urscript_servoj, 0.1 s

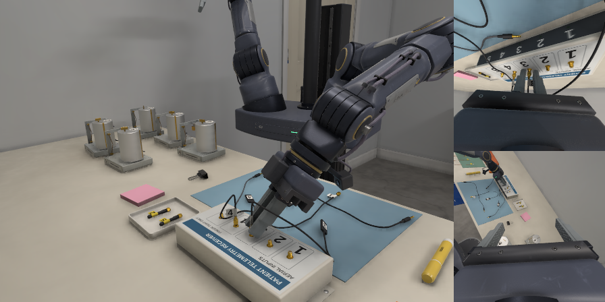R joints -20 -24 -8 107 1 52 121, 388 -203 471, 68 43 -59, 71 -58 40, 110. L joints 39 68 50 61 -44 41 -41, 702 275 59, 47 -40 -79, 64 77 -1, 14. Torso joints 521. Camera 1085 553 346, -72 -62 -32, -65 76 -4
servoj([-0.3511, -0.4155, -0.1361, 1.8617, 0.0090, 0.9045, 2.1153]) # right
rq_move(0) # right
servoj([0.6786, 1.1819, 0.8680, 1.0621, -0.7651, 0.7242, -0.7167]) # left
rq_move(222) # left
set_torso([0.521])

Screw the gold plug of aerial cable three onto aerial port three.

servoj([0.4950, 1.0403, 0.5433, 1.1903, -0.8435, 0.5372, -0.1209]) # left
